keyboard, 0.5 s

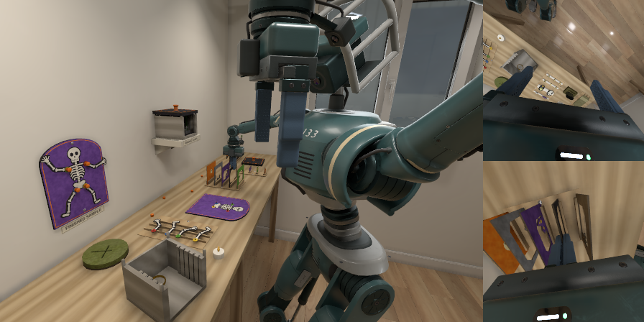R -36 428 1287, 0 100 0, 96 0 -29, 2. L 40 63 292, 0 100 0, 13 0 -99, 110. Base. Camera 537, 1 29 96, 100 -3 0

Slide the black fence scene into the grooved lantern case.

R> r23 x2
